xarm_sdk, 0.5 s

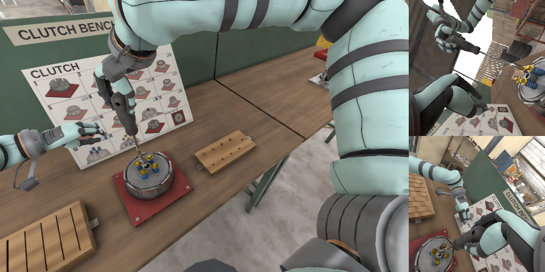R 444 -48 334, 0 -1 -100, 83 56 0, 25, tips 13 20 104, 20 57 105, 5 58 105. L 539 31 195, 32 -65 -69, 10 75 -65, 5, tips 13 -27 105, 13 -52 106, 6 -37 62. Base. Head -29 41. Camera 117 -41 551, 60 -37 -71, -48 -87 5
right.set_servo_cartesian([444.5, -47.7, 333.9, -179.8, 0.3, 124.1])
right.set_gripper_position(268)
right.move_thumb(13.0, 19.6, 104.3)
right.move_index(19.6, 56.9, 105.2)
right.move_middle(4.9, 58.3, 105.2)
left.set_servo_cartesian([539.0, 31.0, 195.5, -136.7, 17.7, -171.6])
left.set_gripper_position(48)
left.move_thumb(12.8, -27.1, 104.5)
left.move_index(12.8, -51.9, 105.7)
left.move_middle(5.6, -36.5, 62.1)
base.move(0.0, 0.0, 0.0)
head.move(-29.2, 40.5)

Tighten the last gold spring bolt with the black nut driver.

right.set_servo_cartesian([460.3, -60.5, 334.0, -179.7, 0.0, 158.3])
right.set_gripper_position(116)
right.move_thumb(16.0, 51.3, 91.4)
right.move_index(17.6, 40.7, 100.1)
right.move_middle(4.6, 41.2, 98.2)
left.set_servo_cartesian([539.1, 30.8, 195.5, -136.8, 17.7, -171.6])
left.set_gripper_position(53)
left.move_thumb(12.8, -27.5, 104.6)
left.move_index(12.5, -52.4, 105.6)
left.move_middle(5.5, -36.5, 61.9)
